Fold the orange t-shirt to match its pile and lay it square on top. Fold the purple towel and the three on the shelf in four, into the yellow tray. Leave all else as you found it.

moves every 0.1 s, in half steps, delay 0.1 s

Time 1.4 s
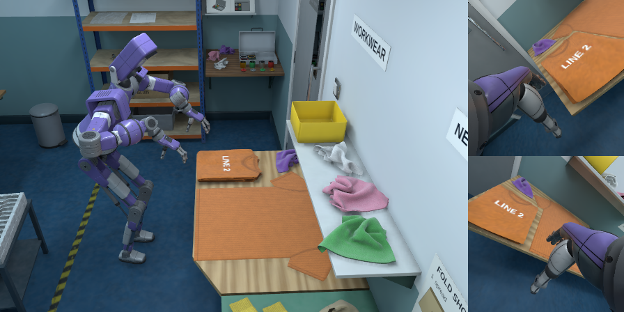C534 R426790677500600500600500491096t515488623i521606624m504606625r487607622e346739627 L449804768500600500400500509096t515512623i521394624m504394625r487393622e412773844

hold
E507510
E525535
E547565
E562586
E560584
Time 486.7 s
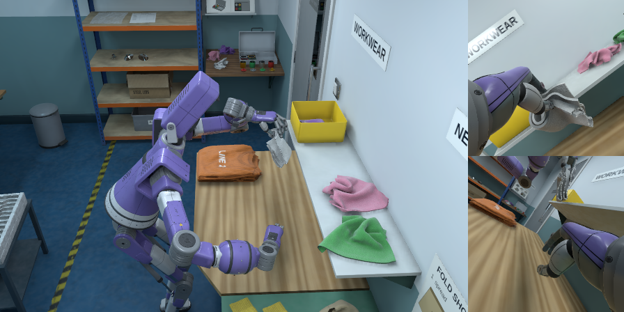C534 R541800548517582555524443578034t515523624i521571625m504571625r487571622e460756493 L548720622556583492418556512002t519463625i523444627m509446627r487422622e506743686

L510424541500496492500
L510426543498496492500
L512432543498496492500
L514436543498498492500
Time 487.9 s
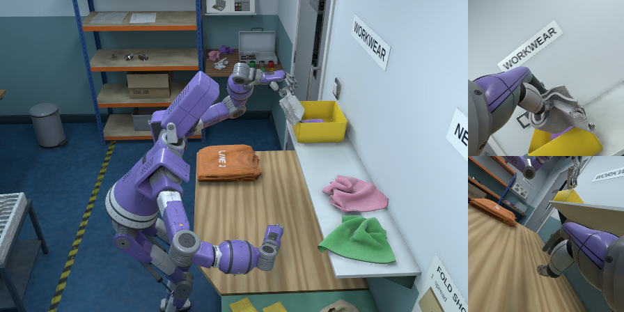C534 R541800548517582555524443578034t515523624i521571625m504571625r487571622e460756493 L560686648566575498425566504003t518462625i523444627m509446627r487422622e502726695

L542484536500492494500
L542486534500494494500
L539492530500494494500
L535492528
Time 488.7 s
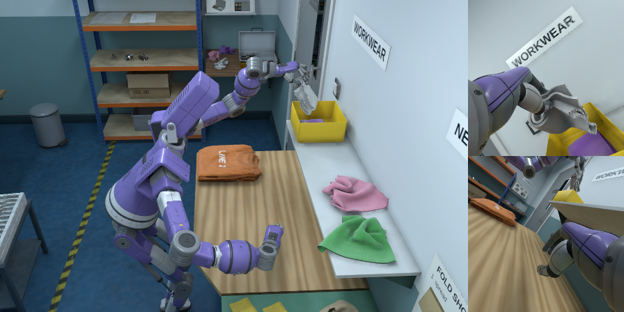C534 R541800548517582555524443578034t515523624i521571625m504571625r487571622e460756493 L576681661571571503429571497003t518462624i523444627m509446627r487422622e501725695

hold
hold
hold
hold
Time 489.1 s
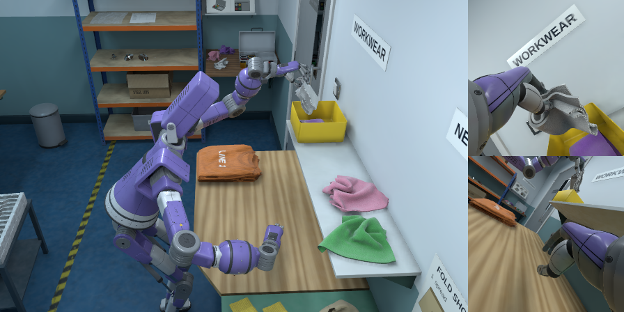C534 R541800548517582555524443578034t515523624i521571625m504571625r487571622e460756493 L577681662571570504430571497003t518462624i523444627m509446627r487422622e501725695

hold
hold
hold
hold
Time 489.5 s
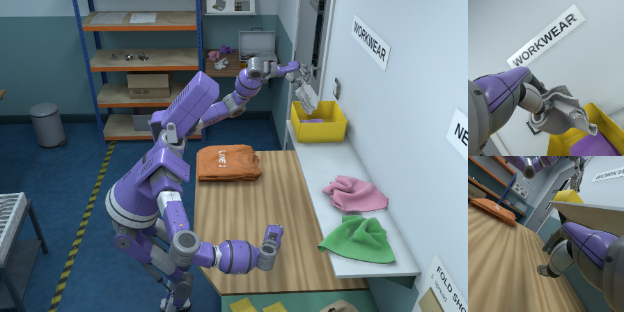C534 R541800548517582555524443578034t515523624i521571625m504571625r487571622e460756493 L577681662571570504430571497003t518462624i523444627m509446627r487422622e501726695

hold
hold
hold
L508500500
L516500501
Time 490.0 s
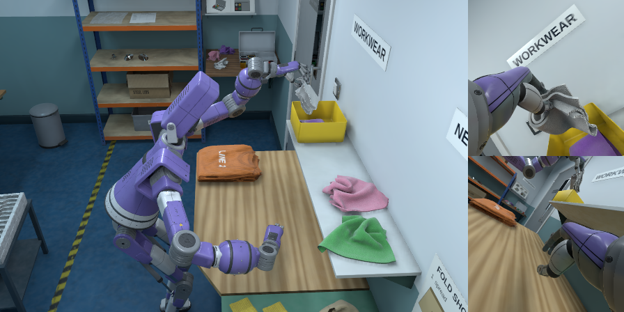C534 R541800548517582555524443578034t515523624i521571625m504571625r487571622e460756493 L577681662571570504430571497003t518462624i523444627m509446627r487422622e501726695

L522500501
L522502501
L524502501500500498500
L526504503
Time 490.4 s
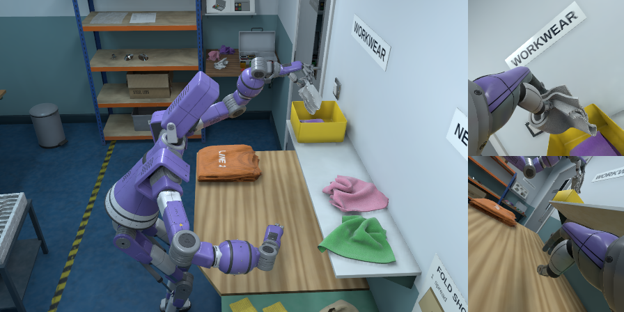C534 R541800548517582555524443578034t515523624i521571625m504571625r487571622e460756493 L581681662571570504430571497003t518462624i523444627m509446627r487422622e502725694

L528506503500500498500
L528506503
L530508501500500496500
L530508501
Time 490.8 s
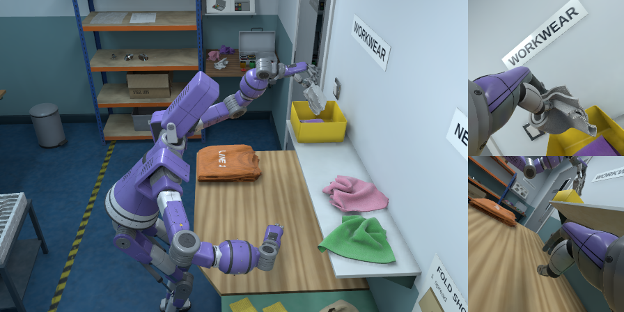C534 R541800548517582555524443578034t515523624i521571625m504571625r487571622e460756493 L587682663571570504430571497003t518462624i523444627m509446627r487422622e503725692

L532512501
L530512501500500498500i495531485
L530514503
L530516503500500496500
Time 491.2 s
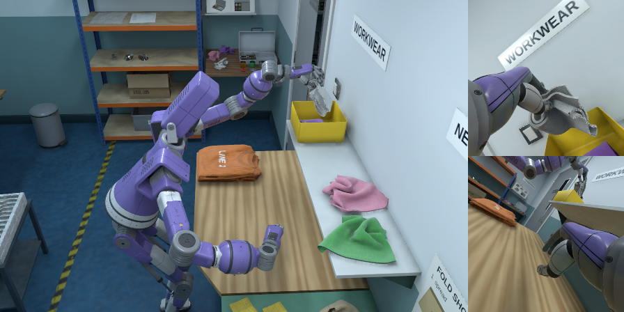C534 R541800548517582555524443578034t515523624i521571625m504571625r487571622e460756493 L593684663572569504431572497003t518462624i523443627m509446627r487422622e504726690

L528518501
L528520501
L528524501500500498500
L528532501
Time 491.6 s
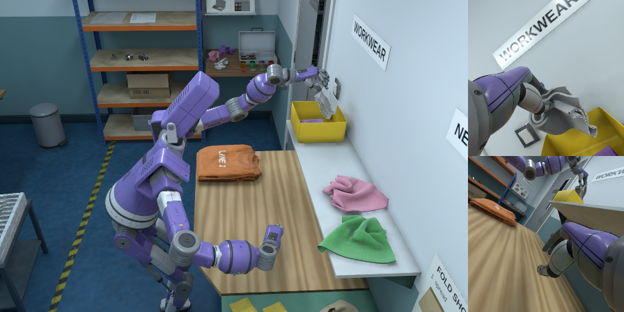C534 R541800548517582555524443578034t515523624i521571625m504571625r487571622e460756493 L599688664573568504432573497003t518462624i523444627m509446627r487422622e504728689

L526538503500500498500
L522540501500500496500
L514542501
L504542500
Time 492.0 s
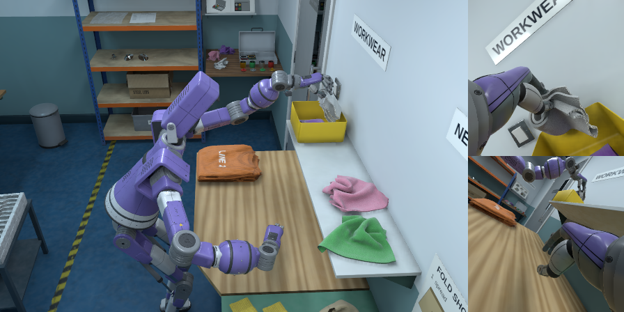C534 R541800548517582555524443578034t515523624i521571625m504571625r487571622e460756493 L605695664574567504433574497003t518462624i523443627m509446627r487422622e505733688

L496540502
L488540501
L480538499500500504500
L476536499500500508500
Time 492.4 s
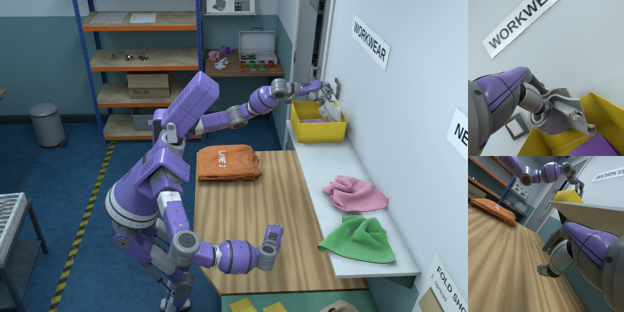C534 R541800548517582555524443578034t515523624i521571625m504571625r487571622e460756493 L604704664575566504434575497003t518462624i523443627m509446627r487422622e505740691

L474532497500500510500e491512520
L474528499500500510500
L476522499499500512500
L480520499499500514500
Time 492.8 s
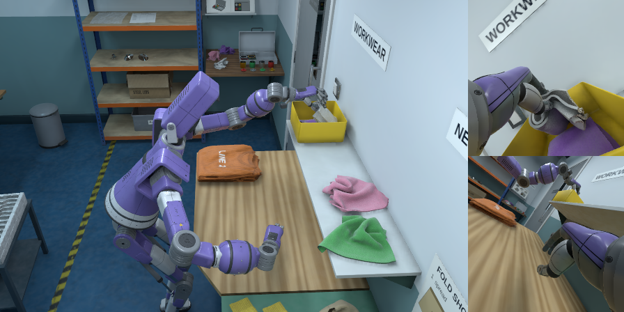C534 R541800548517582555524443578034t515523624i521571625m504571625r487571622e460756493 L599710664571571504429571497003t518462625i523444627m509446627r487422622e503744695

L484516499499500514500
L486514499499500512500
L488512499499500512500
L490512500499500512500
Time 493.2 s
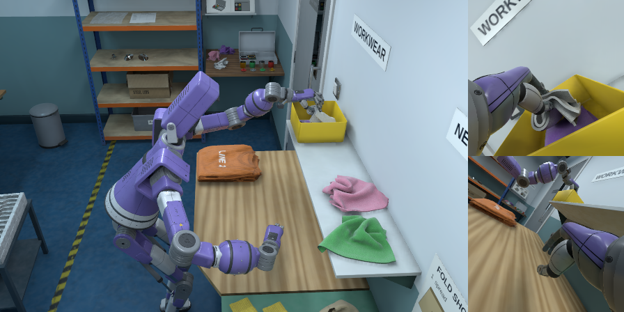C534 R541800548517582555524443578034t515523624i521571625m504571625r487571622e460756493 L595714663564577503423564497003t518463625i523444627m509446627r487422622e502744696

L492510500499500512500
L492508500500500510500
L492506500500500510500
L494506500500500510500
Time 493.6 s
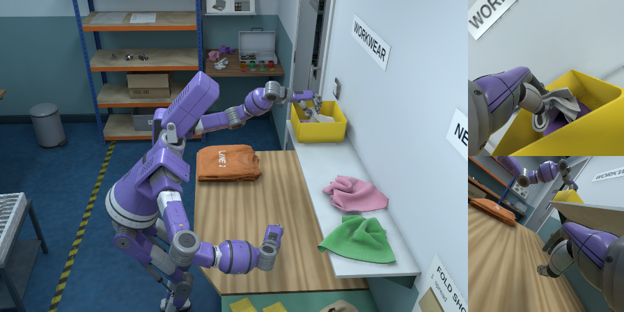C534 R541800548517582555524443578034t515523624i521571625m504571625r487571622e460756493 L593717663557582503418557496003t518463625i523444627m509446627r487422622e502743696

L496504500500500508500
L498502500500500506500
L498502500500498506500
L500502500500498506500
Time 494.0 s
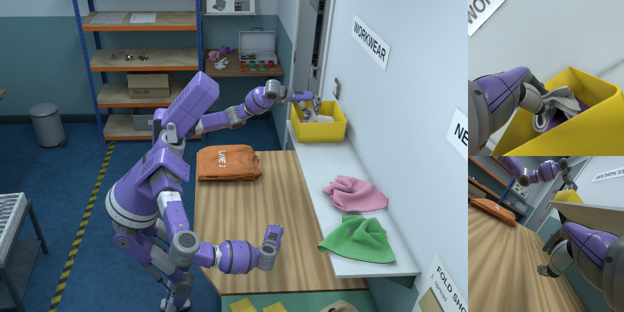C534 R541800548517582555524443578034t515523624i521571625m504571625r487571622e460756493 L592718663553585503415553496003t518463625i523445627m509446627r487422622e503742695

L500500500500500504500
hold
hold
hold
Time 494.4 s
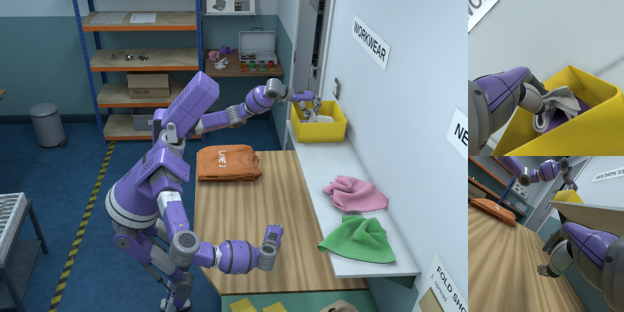C534 R541800548517582555524443578034t515523624i521571625m504571625r487571622e460756493 L592718663550586503414550496003t518463625i523445627m509446627r487422622e503741695

L498502500500500506500
L496506500499500514500
L492506498499500520500
L490508498499500526500
L490508500499500528500
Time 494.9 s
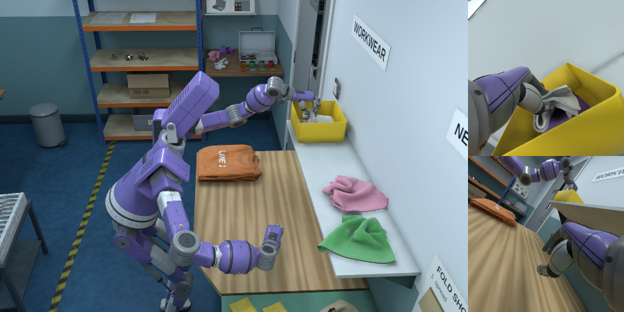C534 R541800548517582555524443578034t515523624i521571625m504571625r487571622e460756493 L591719663543590503410543496003t518463625i523445627m509446627r487422622e504738693

L492510500499500526500
L494508500499500522500
L496506500499500518500
L496502500500500510500
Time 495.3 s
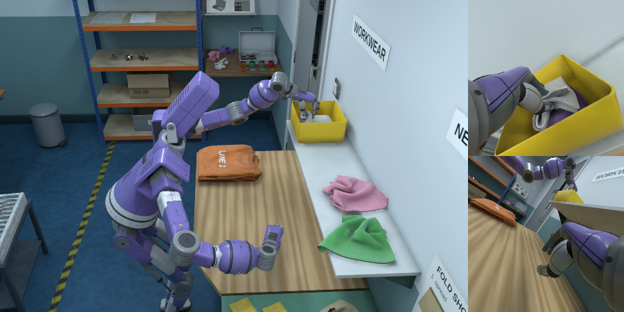C534 R541800548517582555524443578034t515523624i521571625m504571625r487571622e460756493 L588722663526597502403526495003t518464625i522446627m509447626r487422622e505732689

hold
hold
hold
L502500500500500502500t497499499i498501497m495495499r500517500
L504500500500500504500t496507499i498489497m493487499r500512500
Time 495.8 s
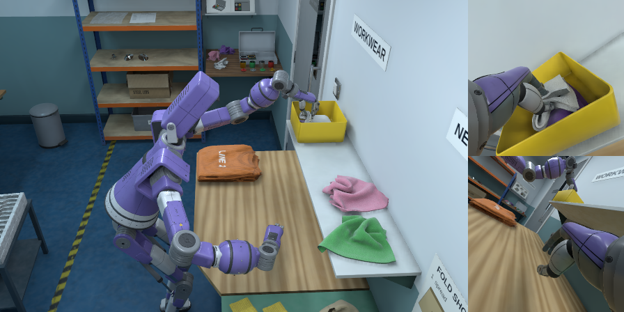C534 R541800548517582555524443578034t515523624i521571625m504571625r487571622e460756493 L587722663521598502402521495003t518464625i522446627m509447626r487422622e505731688

L504498500500500506500t496513498i497480496m495482498r500505499
L502498500500500506500t498513498i498479496m495483497
L502498500500500504500t500508499i500490500m500494500
L504498500500500504500t501501500i501502502m502501501
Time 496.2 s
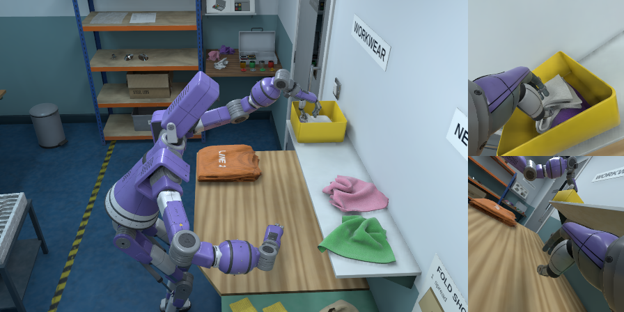C534 R541800548517582555524443578034t515523624i521571625m504571625r487571622e460756493 L588722663518598501402518495032t514475624i519427623m502429624r487431621e506729686

L504498500500500504500t501498501i502507503
L502498498500500504500
L502500500500500506500
L504498500i500501500
